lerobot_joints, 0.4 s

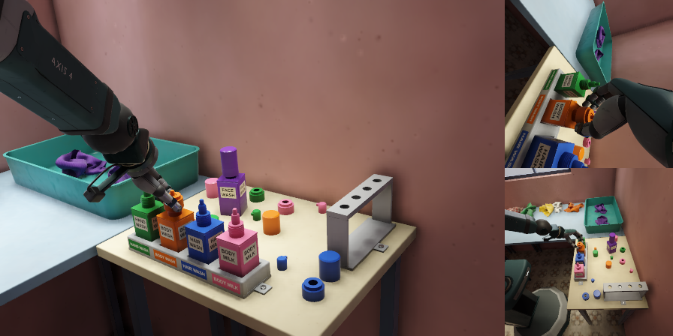R joints -29 2 125 5 -46, 506 232 920, 48 -23 -85, 43 90 0, 33, tips 15 22 125, 24 70 125, 6 70 126. Torso joints 469. Base. Camera 7 -395 1269, 71 61 -35, 63 -78 -7
{"j1.pos": -29.1, "j2.pos": 2.1, "j3.pos": 125.3, "j4.pos": 5.3, "j5.pos": -46.3, "grip.pos": 34, "thumb_x.pos": 15.1, "thumb_y.pos": 22.4, "thumb_z.pos": 124.7, "index_x.pos": 24.1, "index_y.pos": 70.3, "index_z.pos": 125.5, "middle_x.pos": 6.2, "middle_y.pos": 70.3, "middle_z.pos": 125.9, "t1.pos": 469.3, "forward.pos": 0.0, "left.pos": 0.0, "turn_left.pos": 0.0}

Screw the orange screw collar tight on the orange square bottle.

{"j1.pos": -26.9, "j2.pos": 5.1, "j3.pos": 117.8, "j4.pos": 18.1, "j5.pos": -18.3, "grip.pos": 16, "thumb_x.pos": 16.3, "thumb_y.pos": 34.1, "thumb_z.pos": 122.0, "index_x.pos": 23.3, "index_y.pos": 65.5, "index_z.pos": 124.6, "middle_x.pos": 6.5, "middle_y.pos": 63.7, "middle_z.pos": 124.2, "t1.pos": 469.3, "forward.pos": 0.1, "left.pos": 0.0, "turn_left.pos": 0.0}
